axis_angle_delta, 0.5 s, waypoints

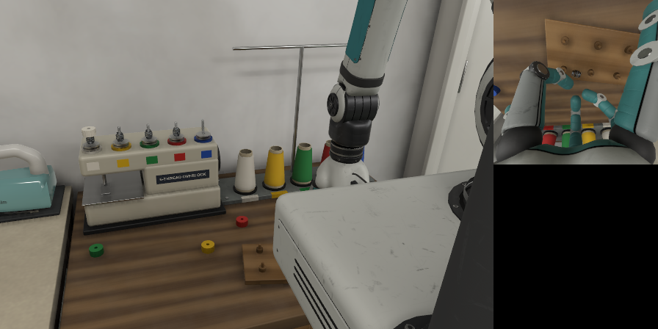R 432 -25 71, 0 0 -100, 85 52 0, 22, tips 0 -19 132, 112 -37 129, 11 15 133, -11 16 132, -113 -37 129. Base. Camera -156 340 524, 86 -26 -44, -28 -96 2

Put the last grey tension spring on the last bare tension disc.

position: 0.0 0.0 0.0; gripper: 14.8; thumb: 0.0 -6.4 1.6; index: -2.6 0.9 1.7; middle: 3.9 5.4 1.6; ring: -3.9 5.4 1.6; little: 2.5 0.8 1.7
base: 0.0 0.0 0.0
